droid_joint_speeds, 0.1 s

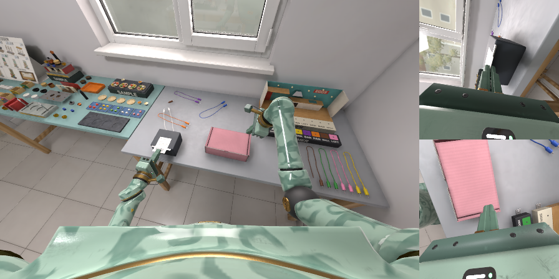R joints 27 3 -4 92 59 -119 -30, 527 -186 137, 30 25 -92, 94 -23 24, 0. L joints -15 8 1 94 -57 17 -35, 448 244 79, 97 -22 -12, -12 2 -99, 0. Torso joints 426. Base. Head 0 54. Camera 111 0 653, 58 0 -81, 0 -100 0

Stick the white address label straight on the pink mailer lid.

[-0.01, 0.00, 0.00, 0.03, 0.01, -0.02, 0.01, 1.00, -0.09, 0.14, -0.08, 0.21, 0.03, -0.17, 0.19, 1.00, 0.000, 0.000, 0.000, 0.00, 0.00, 0.00]
